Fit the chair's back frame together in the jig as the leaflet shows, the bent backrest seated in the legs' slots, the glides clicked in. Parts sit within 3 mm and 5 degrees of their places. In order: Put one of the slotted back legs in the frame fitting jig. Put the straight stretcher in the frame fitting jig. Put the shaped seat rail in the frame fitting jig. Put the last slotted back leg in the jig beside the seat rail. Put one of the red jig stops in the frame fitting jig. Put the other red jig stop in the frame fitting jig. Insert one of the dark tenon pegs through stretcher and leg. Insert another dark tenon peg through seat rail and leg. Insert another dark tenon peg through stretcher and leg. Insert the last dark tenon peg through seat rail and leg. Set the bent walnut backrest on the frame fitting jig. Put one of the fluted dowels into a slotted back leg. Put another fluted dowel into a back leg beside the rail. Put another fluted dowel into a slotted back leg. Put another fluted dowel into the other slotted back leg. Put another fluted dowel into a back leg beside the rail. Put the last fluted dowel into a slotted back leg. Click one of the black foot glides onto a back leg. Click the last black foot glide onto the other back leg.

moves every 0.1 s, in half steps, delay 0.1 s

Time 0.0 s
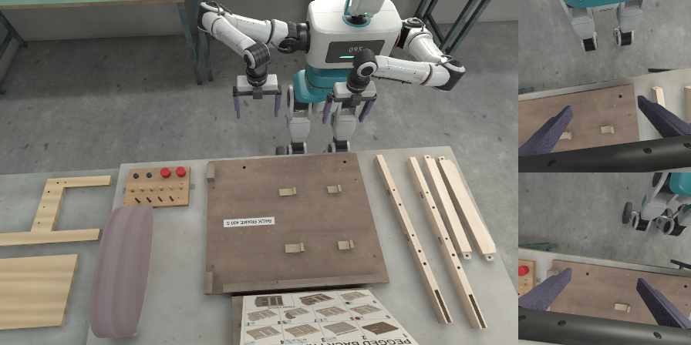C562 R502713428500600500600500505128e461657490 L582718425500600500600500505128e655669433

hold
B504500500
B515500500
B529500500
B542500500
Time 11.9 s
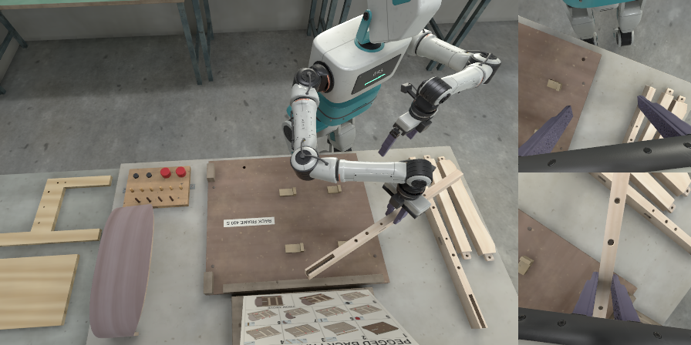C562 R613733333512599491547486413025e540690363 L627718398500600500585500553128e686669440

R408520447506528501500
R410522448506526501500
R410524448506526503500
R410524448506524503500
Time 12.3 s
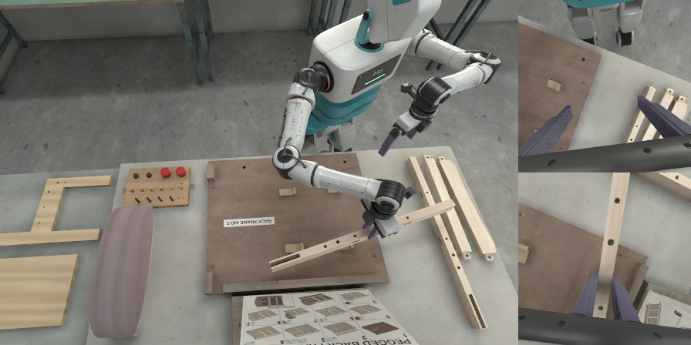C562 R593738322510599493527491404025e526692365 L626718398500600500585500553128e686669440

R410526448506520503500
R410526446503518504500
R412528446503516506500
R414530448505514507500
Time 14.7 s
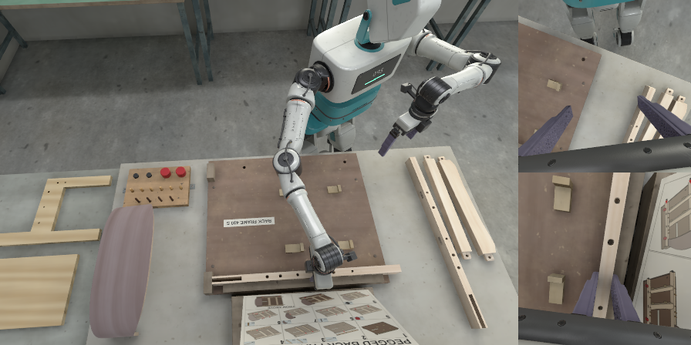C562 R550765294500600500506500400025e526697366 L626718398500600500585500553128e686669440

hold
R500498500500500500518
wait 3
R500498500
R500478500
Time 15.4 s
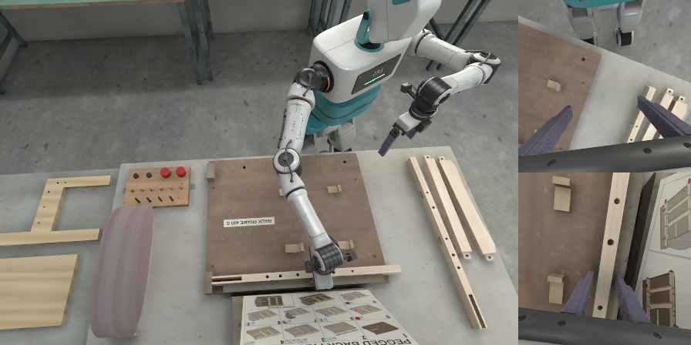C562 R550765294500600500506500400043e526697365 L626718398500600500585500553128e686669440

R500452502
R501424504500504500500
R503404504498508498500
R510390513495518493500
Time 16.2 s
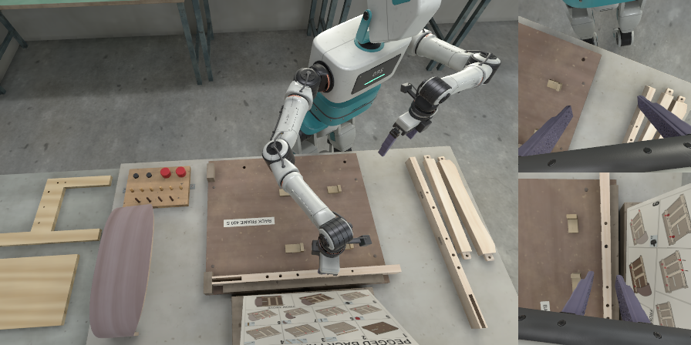C562 R553732298506600493485494401043e517687368 L626718398500600500585500553128e686669440

R522452531490544485500
R520464531490546485500
R520470529490546485500
R520476529490544485500
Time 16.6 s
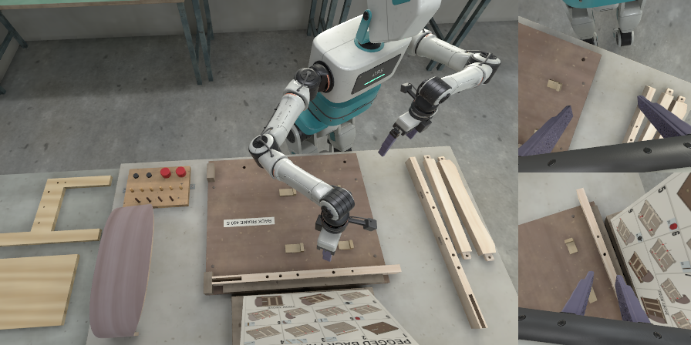C562 R558721305513597481452490413043e508686372 L626718398500600500585500553128e686669440

R520478529490544485500
R518482531492544485500
R518488531492544485500
R516492528490544485500
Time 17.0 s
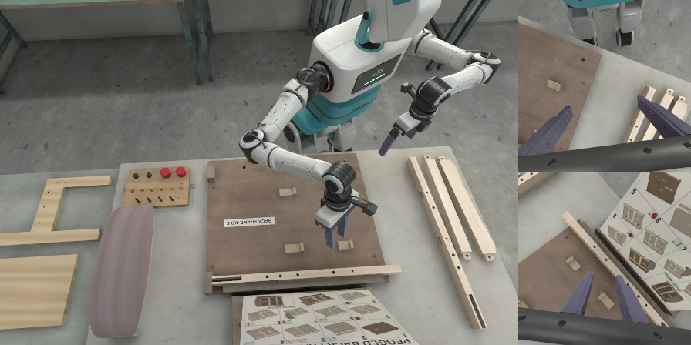C562 R562716312515594469425490434043e501687376 L626718398500600500585500553128e686669440

R516494528490544485500
R516498528490542485500
R513502526492538487500
R510508519495530489500
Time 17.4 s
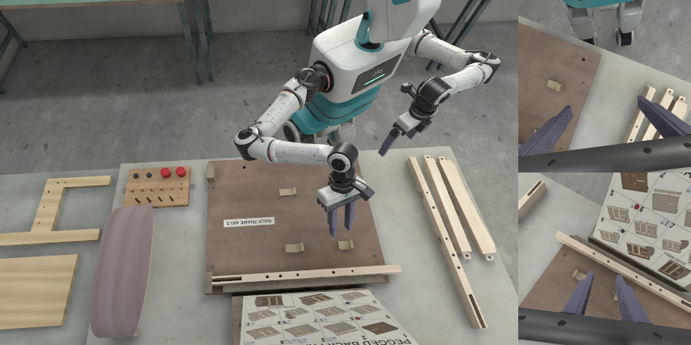C562 R566715318513589456407495463043e497687379 L626718398500600500585500553128e686669440

R506512513497520492500
R503508506
R502502502
R502500500500500500500
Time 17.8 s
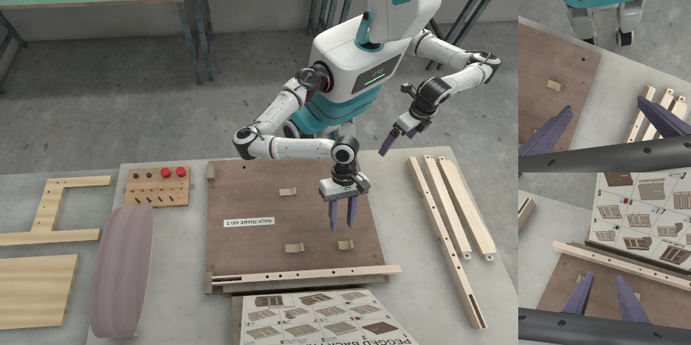C562 R567716321511587451402500478043e496688380 L626718398500600500585500553128e686669440

hold
R500500500
B500500499
B500500494
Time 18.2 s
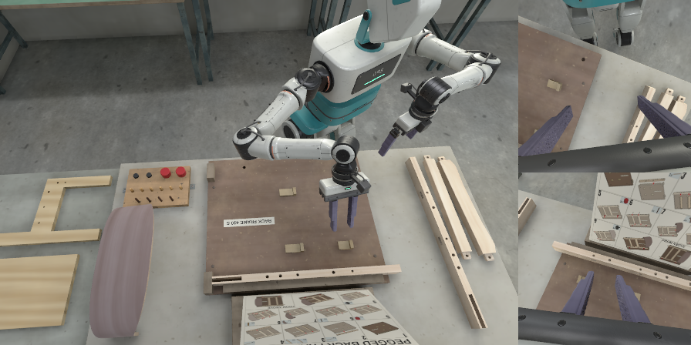C562 R567716321511587451402500478043e496688380 L626718398500600500585500553128e686669440

B500500485
B500500474
R496500499 L498500500 B500500464
B500500454
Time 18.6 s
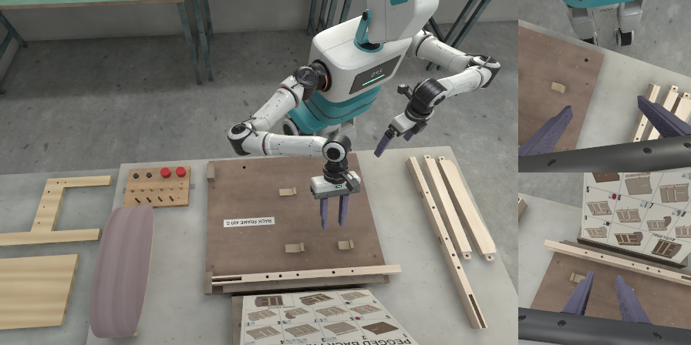C562 R555716323507587450401500486043e488688387 L620718395500600500588500547128e682669433

L498500500 B500500445
B500500438
R498500502 B500500432
B500500427
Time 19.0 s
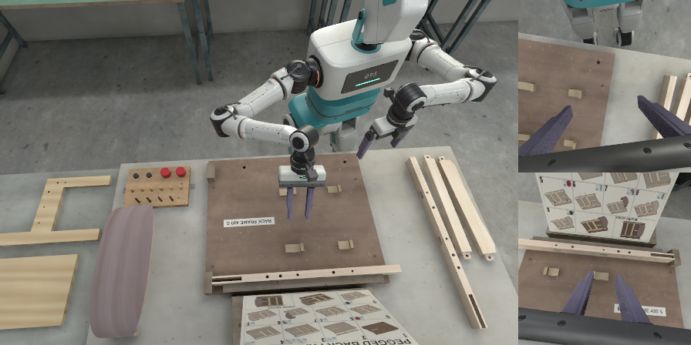C562 R526716332498587450400500504043e472688408 L603718391500600500595500530128e671669417

B500500424
B500500423
R500500500 B500500423
B500500424
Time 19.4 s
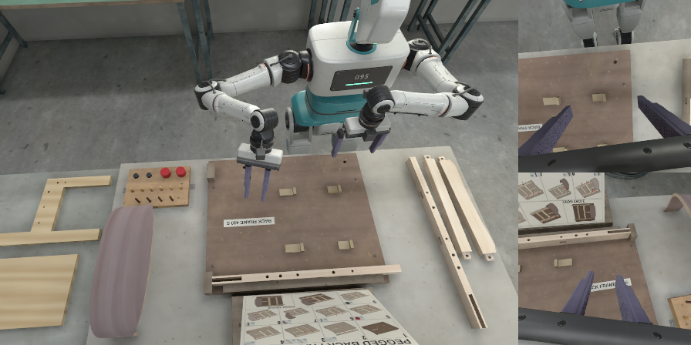C562 R496716349488586451403500525043e461688430 L584718390500600500600500510128e658669403

B500500426
B500500431
B500500437
B500500445
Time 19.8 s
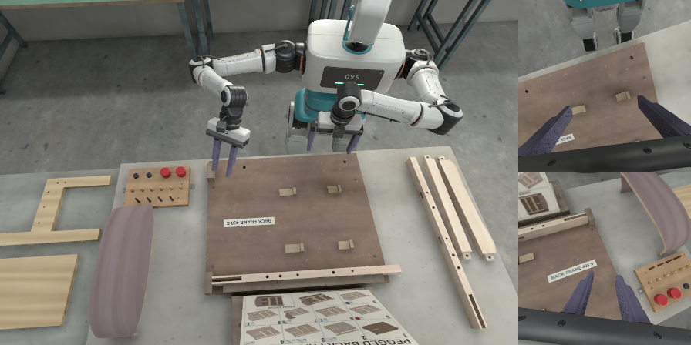C562 R466716375477586456412500547043e451688466 L561718394501600500599499485128e634669387

B500500453
R502500498 B500500462
B500500472
B500500482
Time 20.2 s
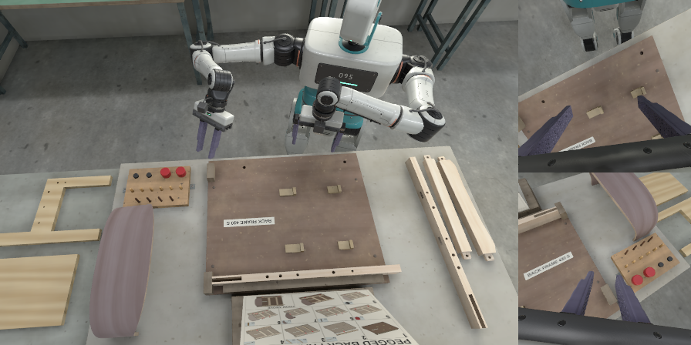C562 R455716389472586459418500557043e450688480 L552718398501600500597499474128e624669383

R503500496 L502500498
hold
hold
hold
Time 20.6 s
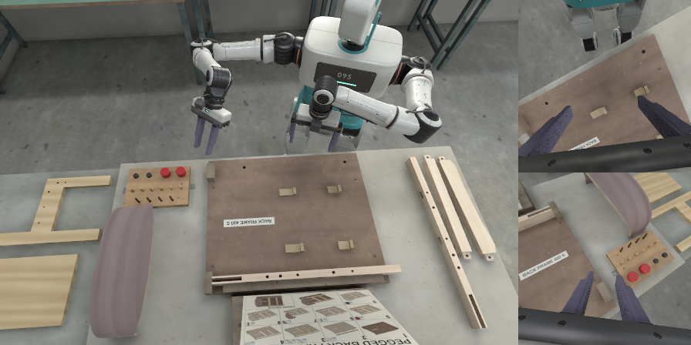C562 R454716392471587459419500559043e450688484 L550718398500600500596500472128e621669382

hold
L508494487502490500500e514484500
L516486472502478500500e530470500
L526484459504468501500e540460501
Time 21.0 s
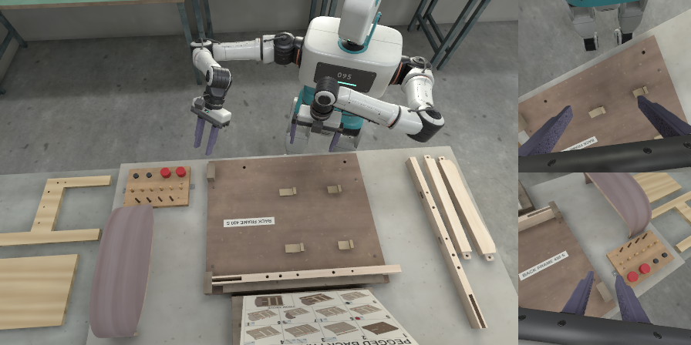C562 R454716392471587459419500559043e450688484 L552716395500600501598500480128e624665382

L531486450506460501460e546468500
L538488444506454501460
L542492445506452501460
L545494447506452499500
